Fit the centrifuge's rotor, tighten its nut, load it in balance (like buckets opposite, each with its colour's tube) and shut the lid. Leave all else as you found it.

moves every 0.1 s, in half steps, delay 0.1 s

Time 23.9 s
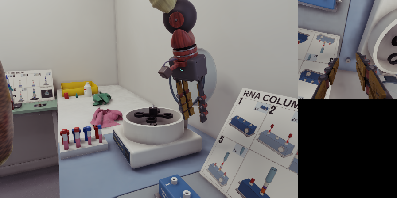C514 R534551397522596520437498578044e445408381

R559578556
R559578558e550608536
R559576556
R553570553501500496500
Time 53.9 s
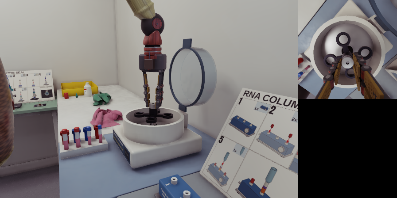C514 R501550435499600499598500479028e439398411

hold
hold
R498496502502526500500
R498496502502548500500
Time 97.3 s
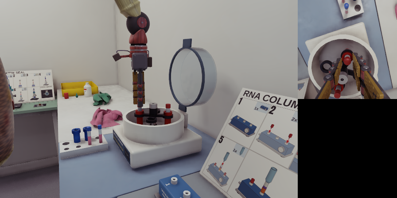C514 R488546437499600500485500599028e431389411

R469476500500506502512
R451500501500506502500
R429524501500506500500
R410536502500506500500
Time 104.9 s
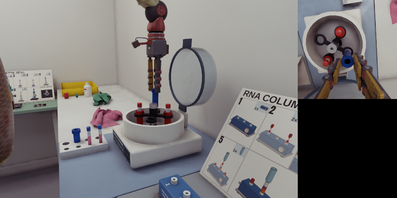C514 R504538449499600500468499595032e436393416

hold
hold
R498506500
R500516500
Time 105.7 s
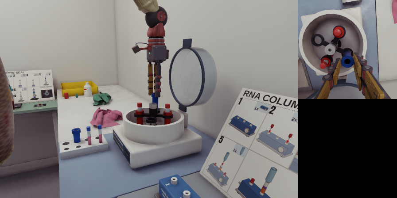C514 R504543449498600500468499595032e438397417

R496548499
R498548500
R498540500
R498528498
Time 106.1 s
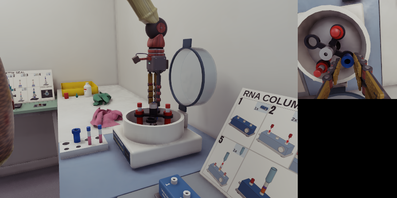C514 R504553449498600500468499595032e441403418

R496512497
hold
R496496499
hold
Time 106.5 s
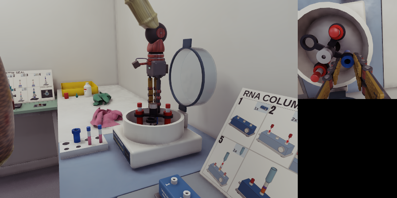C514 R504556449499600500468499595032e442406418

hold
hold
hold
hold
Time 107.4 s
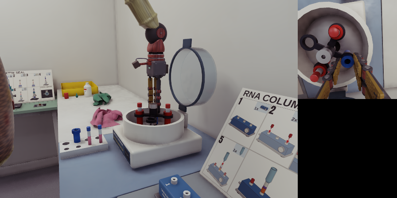C514 R504556449498600500468499595032e442406418

hold
hold
R496490499
R496468499
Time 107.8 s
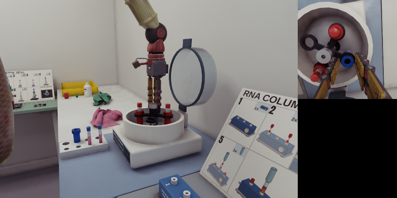C514 R504556449498600500468499595040e442406418

R496446499
R496434499
R485438495
R467450490
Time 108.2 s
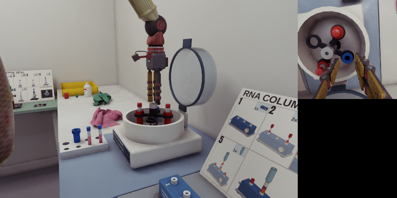C514 R503548449499600500468499595040e439400417

R446466484500500500484
R421484475
R406496470
R398502467
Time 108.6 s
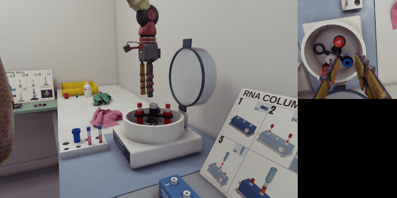C514 R494541446499600501468499595040e433390415

R396504467
R396504469
R396506469
R398512469
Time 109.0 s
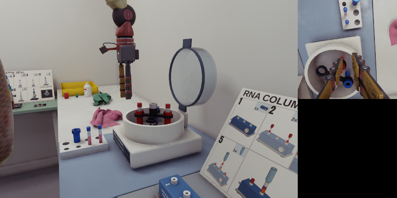C514 R474542440499600501468499595024e424383413

R404526468
R420544473
R437560480
R462570487
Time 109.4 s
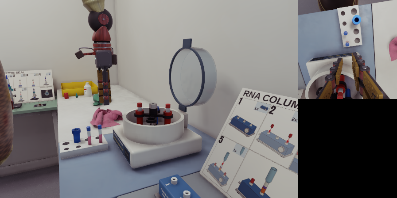C514 R453549433499600500468499595024e419383414

R479570492
R491556494
R496536497
R498516498
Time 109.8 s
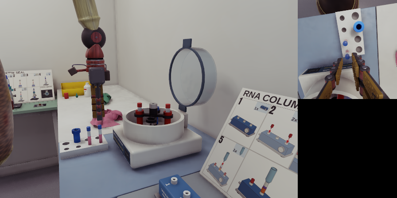C514 R449561432499600500468500595024e423391416

hold
hold
hold
hold
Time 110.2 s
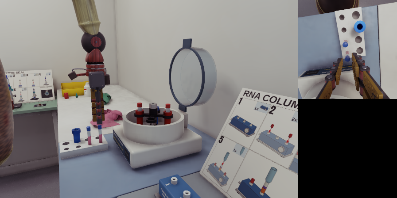C514 R449564432499600500468499595024e424393417

hold
R500496498
hold
hold
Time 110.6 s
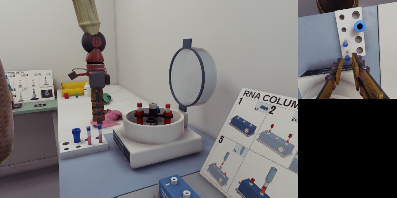C514 R449563432499600500468499595024e424393417

hold
R498512498
R498526500500500500486
R496534499
R498526500
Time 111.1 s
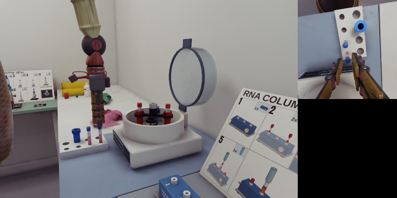C514 R449567432498600500468499595024e425395418

R498514498
hold
hold
hold
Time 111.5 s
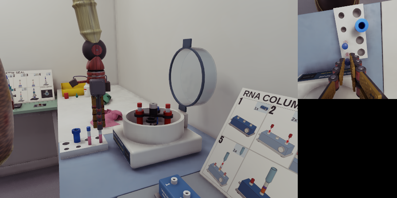C514 R449570432499600500468499595013e427399418

hold
hold
R500470500
R498442500
R498410500
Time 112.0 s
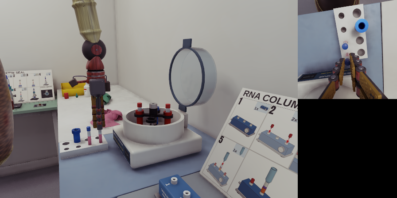C514 R449569432499600500468499595013e426398418

R496396497
R502382498
R508382499
R527390507
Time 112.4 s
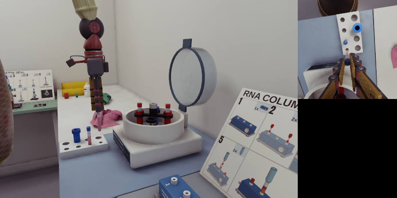C514 R449549432499600501468499595013e417381413

R548402515
R577424522
R597446528
R608464532
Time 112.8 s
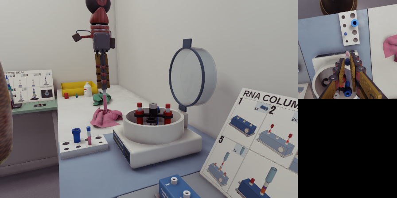C514 R460529436499600500468499595013e413371409

R610472532
R610476532500500498500
R606476530
R602478531
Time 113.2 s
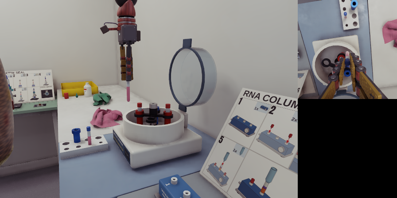C514 R480525442498600500468499595013e420374410

R595486528
R575506522
R554526516
R529538509
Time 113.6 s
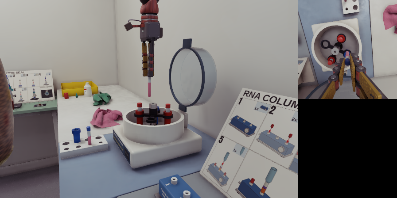C514 R501524448498600500468499595013e431385414

R511536504
R498522500
hold
R496496499
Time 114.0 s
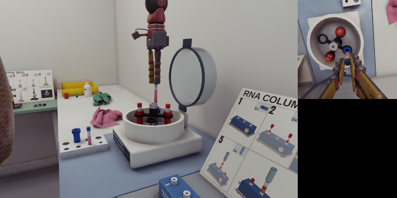C514 R504531449499600500468499595013e434389415

hold
hold
hold
hold
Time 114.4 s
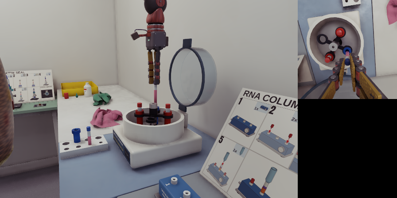C514 R504530449499600500468499595013e434389415

R496496499
hold
hold
hold
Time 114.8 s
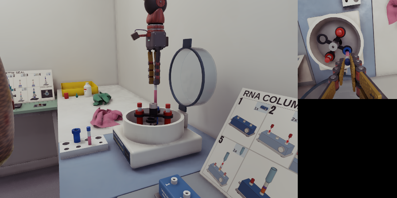C514 R504530449499600500468499595013e434388415

R496508499
R496518499
R496526497
R498526498
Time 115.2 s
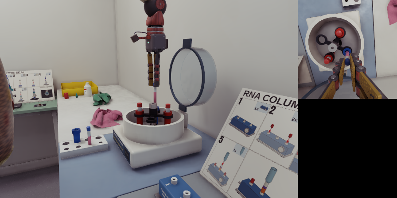C514 R503533449499600500468499595013e435390415

R498538498
R498548500
R498554500
R498554500
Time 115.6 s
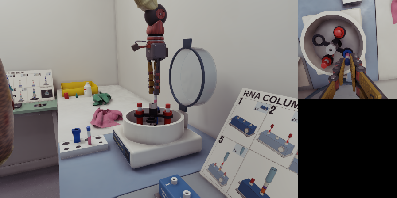C514 R504542449499600500468499595013e437395416

R498546500
R496534499
R498516500
hold
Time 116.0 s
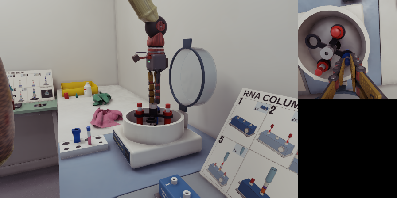C514 R504551449499600500468499595013e440402418

hold
hold
hold
hold
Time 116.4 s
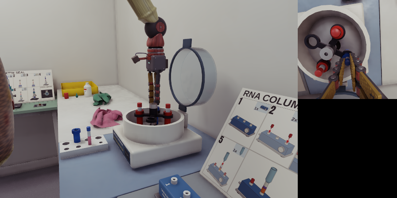C514 R504551449499600500468499595013e440402418

hold
hold
hold
R496496499500498500511
hold
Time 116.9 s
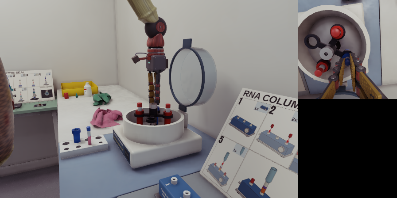C514 R504551449499600500468499595013e440402418

hold
hold
hold
hold
hold
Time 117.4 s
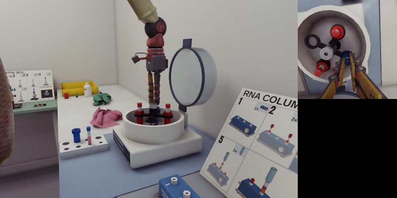C514 R504551449499600500467499595013e440402418

hold
hold
hold
R498492500
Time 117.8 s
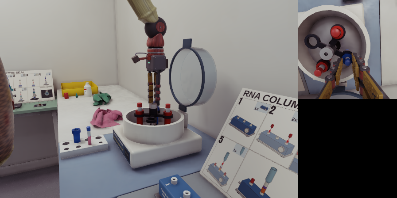C514 R504551449499600500467499595024e440402418

R498470500
R496446499
R496432499
R489436496
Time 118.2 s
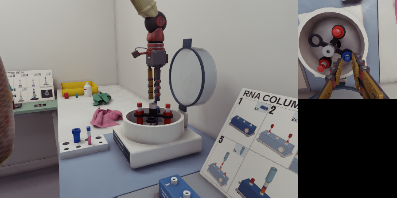C514 R504545449499600500467499595024e439399417

R471454493
R453476491500500500516
R429504487
R413520484
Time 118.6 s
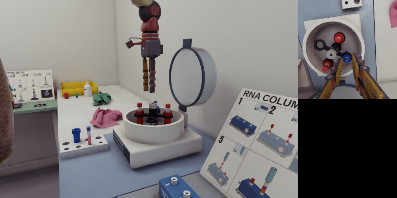C514 R497538448499600501467499595024e434390415

R400530482
R396534481
R396536481
R394536480
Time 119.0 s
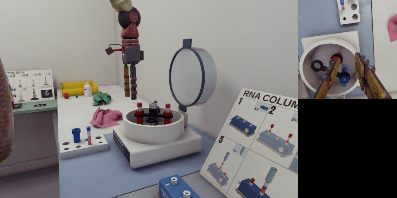C514 R475545444500600500467500595040e426386416

R396536481
R396536479
R396536479
R396536481
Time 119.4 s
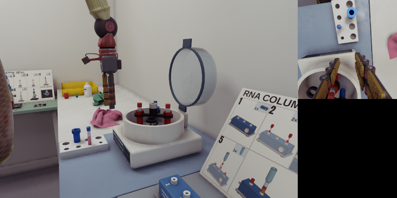C514 R454553440500600500467500595040e420386418

R396536481
R398534479
R406532481
R420526483
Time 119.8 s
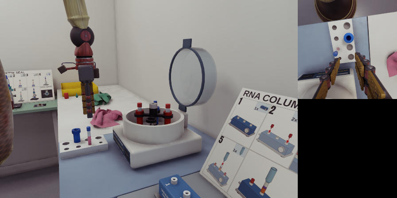C514 R434560437500600500467500594040e416388422

R439520487
R459512490
R479506492
R492500497
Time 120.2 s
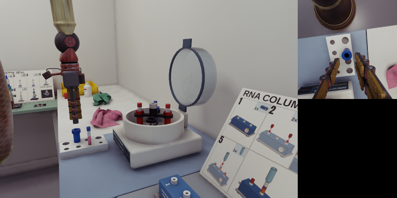C514 R425563435500600500467500595040e414390424

R500496498
hold
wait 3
R501498496
hold
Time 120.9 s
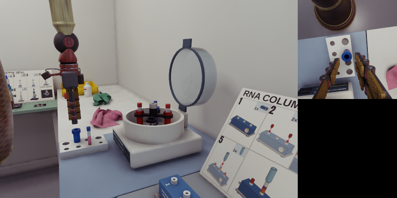C514 R425563435499600500467500595040e413390424

hold
hold
R501520496
R501544496500500500489
R501554496
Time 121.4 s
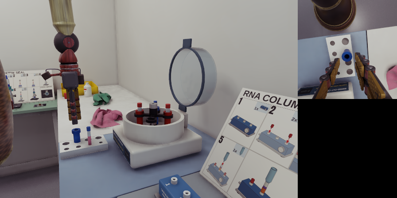C514 R425566434499600500467500595040e414395425

R500544498
R500524498
hold
hold
